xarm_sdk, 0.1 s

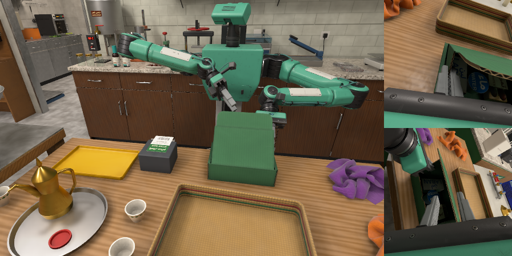R 587 20 216, 65 57 -50, 66 -11 74, 33. L 652 163 108, 85 0 -53, 4 -100 6, 2. Base. Camera 1366 11 529, -87 -17 -47, -18 98 -2
right.set_servo_cartesian([586.6, 20.2, 216.3, 124.0, -26.9, 114.5])
right.set_gripper_position(259)
left.set_servo_cartesian([651.7, 162.8, 108.0, 173.4, -57.6, 7.7])
left.set_gripper_position(18)
base.move(0.0, 0.0, 0.0)

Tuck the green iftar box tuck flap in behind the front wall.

right.set_servo_cartesian([591.5, 26.6, 219.8, 125.2, -22.4, 119.5])
left.set_servo_cartesian([652.0, 163.4, 106.5, 173.1, -57.1, 7.9])
left.set_gripper_position(27)
base.move(-0.1, 0.0, 0.0)
